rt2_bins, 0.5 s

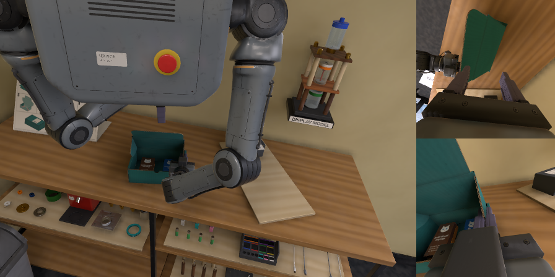R 318 -131 108, 98 -11 -17, -12 -99 -2, 6. L 359 -39 290, 3 -5 -100, 100 1 3, 68. Base. Camera -571 -55 836, 81 -15 -57, -12 -99 10

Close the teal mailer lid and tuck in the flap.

0 128 128 128 128 128 128 255 101 114 82 137 134 113 71 128 128 128
